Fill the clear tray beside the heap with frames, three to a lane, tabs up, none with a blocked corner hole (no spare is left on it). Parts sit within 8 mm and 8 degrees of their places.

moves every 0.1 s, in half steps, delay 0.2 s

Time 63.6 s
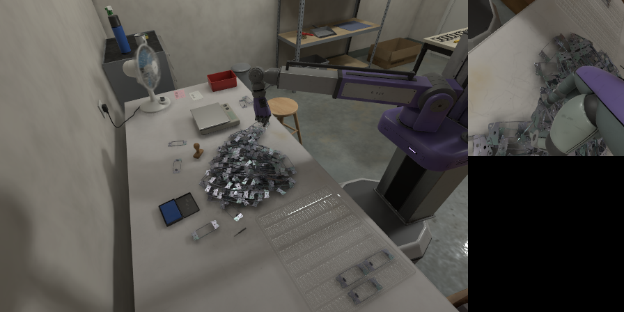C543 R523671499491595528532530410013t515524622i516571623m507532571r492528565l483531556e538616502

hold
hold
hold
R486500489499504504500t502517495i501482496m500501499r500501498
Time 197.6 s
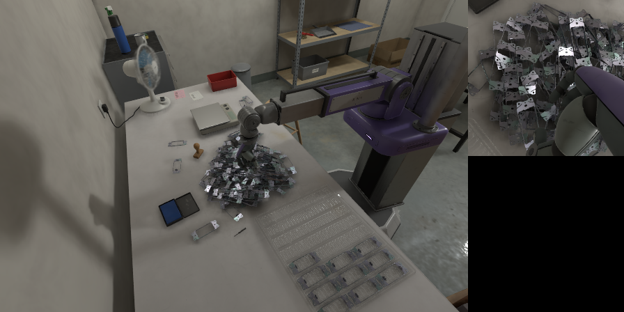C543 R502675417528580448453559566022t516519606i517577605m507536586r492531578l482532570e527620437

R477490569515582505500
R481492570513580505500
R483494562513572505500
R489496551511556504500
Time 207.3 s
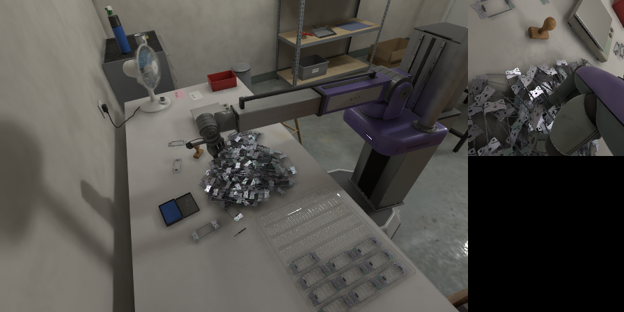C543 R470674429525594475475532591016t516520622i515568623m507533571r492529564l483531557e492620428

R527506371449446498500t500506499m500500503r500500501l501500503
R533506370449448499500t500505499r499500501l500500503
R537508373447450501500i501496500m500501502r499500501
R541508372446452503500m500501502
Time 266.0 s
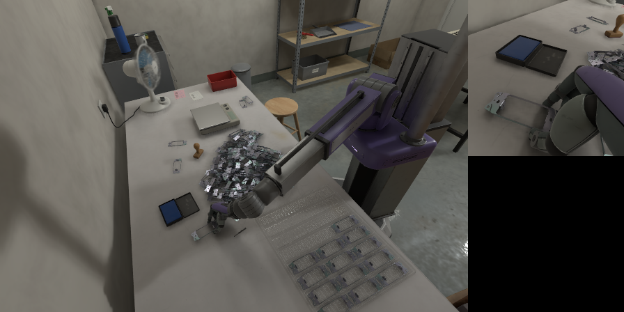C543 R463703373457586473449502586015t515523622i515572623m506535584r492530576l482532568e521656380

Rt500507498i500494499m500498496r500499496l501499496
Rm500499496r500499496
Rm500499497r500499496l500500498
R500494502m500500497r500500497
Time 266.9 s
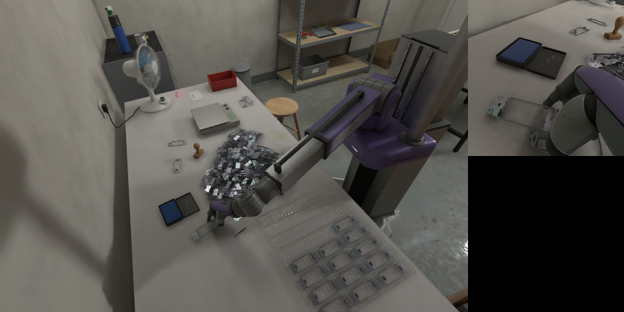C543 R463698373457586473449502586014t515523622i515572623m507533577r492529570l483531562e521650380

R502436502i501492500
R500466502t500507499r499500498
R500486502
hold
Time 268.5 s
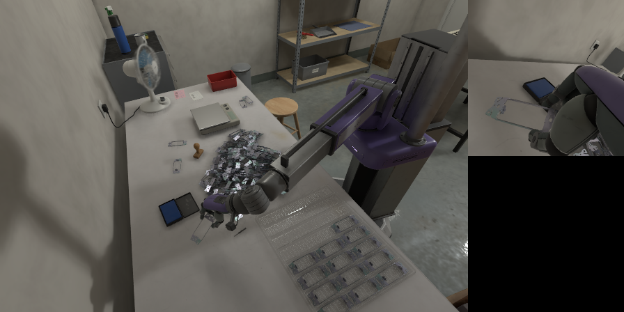C543 R463680363465594503416468544015t515522622i515571623m507533578r492530571l483531562e524640368

R508498461570452498500
R508502463570454498500
R510504463569456500500
R509508465571458501500
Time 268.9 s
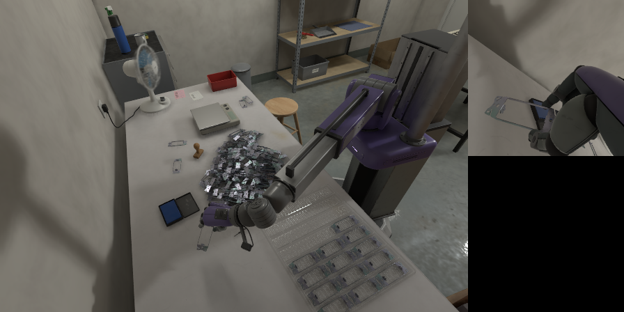C543 R464679355461586533409460497015t515522622i515571623m507533578r492530571l483531562e527644361

R512512464573460501500
R514514464573462501500
R516518463571464501500
R518520463569466502500
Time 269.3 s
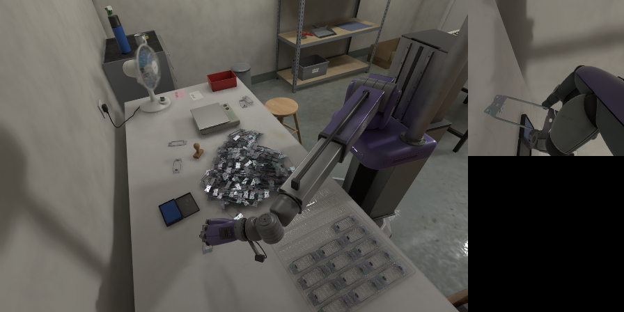C543 R465680349448564557415472455015t515522622i515571623m507533578r492530571l483531562e531651354

R522522464555472501500
R528524463535480497500
R532520466508490489500
R531516470486496479500
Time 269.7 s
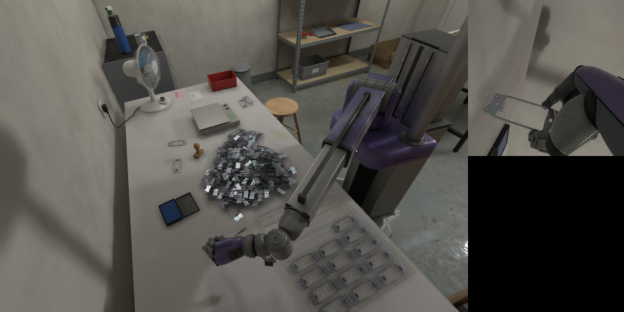C543 R468684342435537566428496431015t515522622i515571623m507533578r492530571l483531562e536659348

R530512474467500464500
R525508477455500454500
R520508482450500448500
R518510483448500448500
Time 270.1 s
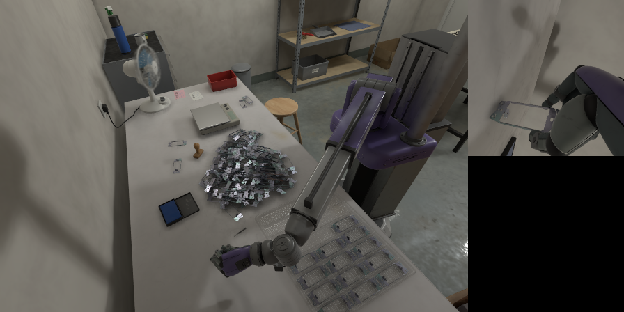C543 R474688335440553560429500429015t514522622i515571623m507533578r492530571l483531562e537652347

R517512487446500446500
R515514487444500445500
R512518492444500445500
R510522492446500446500
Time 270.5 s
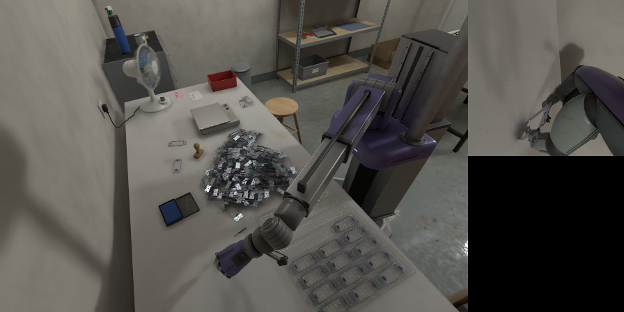C543 R479692331464586536430500429015t515522622i515571623m507533578r492530571l483531562e529643356

R507522495448500446500
R505522497448502446500
R502506500454502456500
R497486504464500466500t502507499m500501501
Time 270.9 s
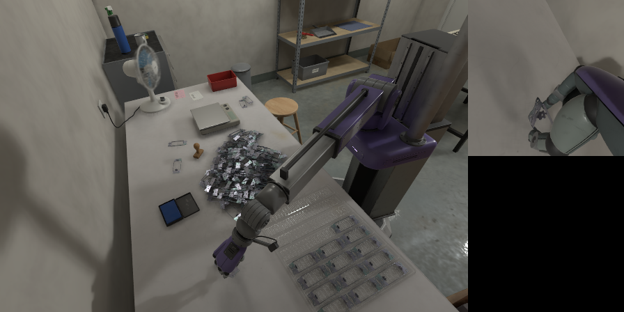C543 R482696328493600507430500429015t515522622i515571623m507533578r492530571l483531562e520644364

R494458509478500479500
R491438512
R494436511
R494450509
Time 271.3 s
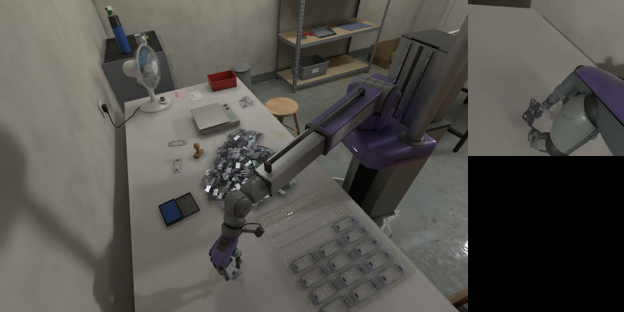C543 R482693327518597482430500429016t516522622i515571623m507534579r492530571l483531562e510642375

R497472505
hold
hold
hold
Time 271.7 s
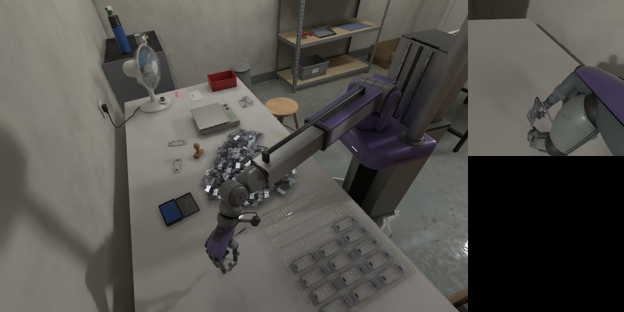C543 R481685328518597482429500429016t516522623i515571623m507534579r492530571l483531562e509636375

R521490506501488504500
R547482512504474511500
R588474521506454520500
R619474529509436526500
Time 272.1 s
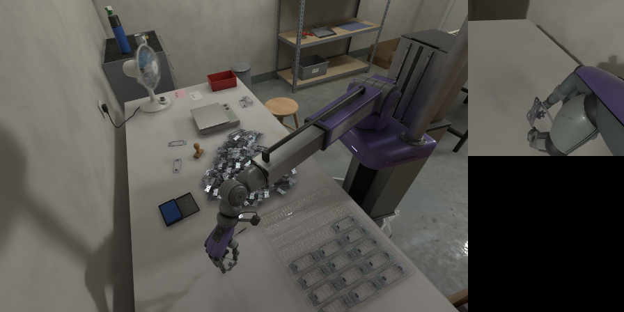C543 R483684329517597483433499426016t516522623i515571623m507534579r492530571l483531562e511635376

R639482538509424533500
R644494543509420533500
R645510547508420530500
R645524551506420528500
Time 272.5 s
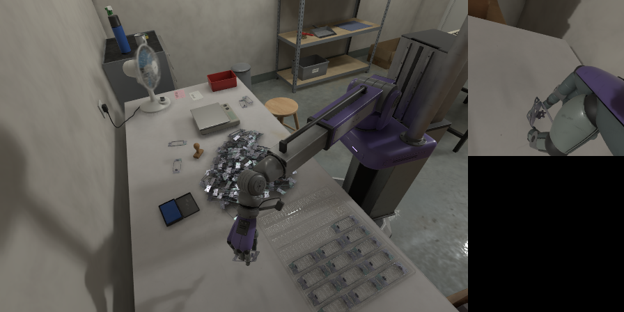C543 R504681335503600494469495405016t516522623i515571623m507534579r492530571l483531562e530632383

R636536555503424523500
R624544553502430519500t499507498
R595540543501446513500
R567530530502462509500
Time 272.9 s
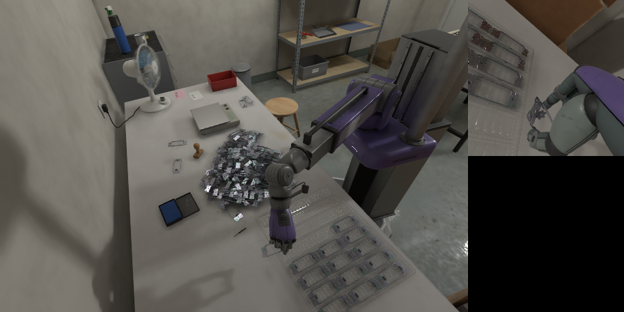C543 R528685343488599495515497401016t516522623i515571623m507534579r492530571l483531562e544635389

R535516518502480502500
hold
hold
hold
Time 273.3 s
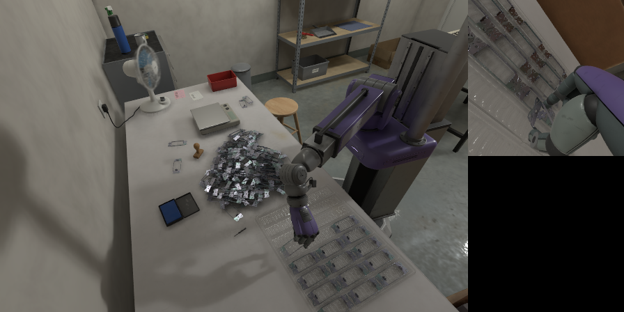C543 R542691349483598492542500409016t515522622i515571623m507534579r492530571l483531562e554639394

hold
R500508500
R500518500500502502500
R500528500499502504500
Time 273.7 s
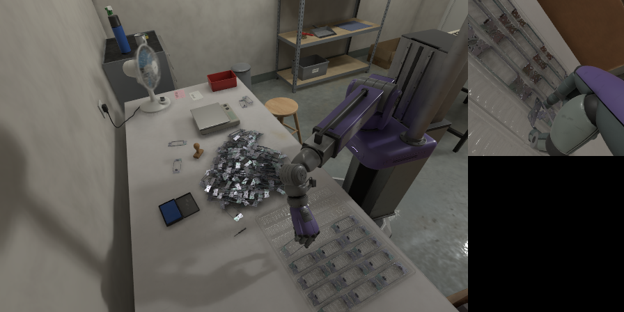C543 R542691349483598492542500409016t515522622i515571623m507534579r492530571l483531562e553639394

R502532502
R502526502497500504500
R504518503498500502500
hold
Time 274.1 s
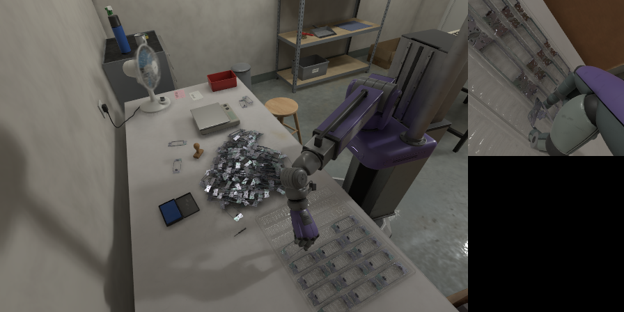C543 R542697349482598492542500409016t515522622i515571623m507534579r492530571l483531562e554644394

R502502502
hold
Rt501507499i500495499
hold
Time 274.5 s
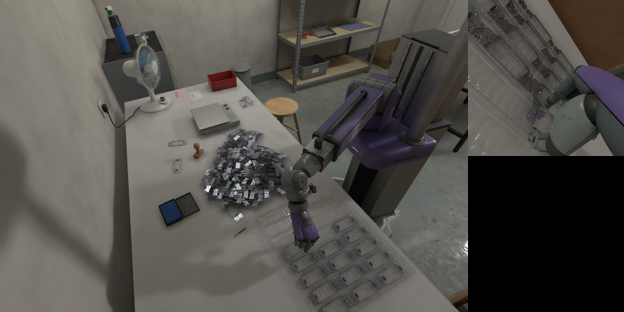C543 R542699349481598491541500409016t515522622i515571623m507534579r492530571l483531562e555646395

Rt501503500i500498500r500500499l500500501
R500496502t499500500i501500500r500500501l500500501
Rt500499500r499500500l501500500
R500496502i500501500r500500499l501500500
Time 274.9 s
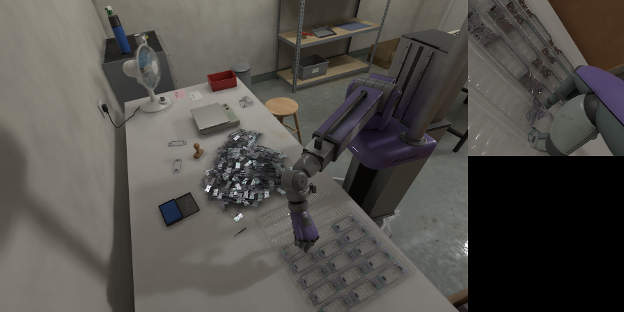C543 R542699349481598491541500409017t515521622i515571623m507534579r492530571l483531563e555645395

R500496502t500499500i500501500r500500499
R500494502i500502500
R502488502t500495500i500505500l500500501
R502480502i500507500m500501503r500501503l500500504
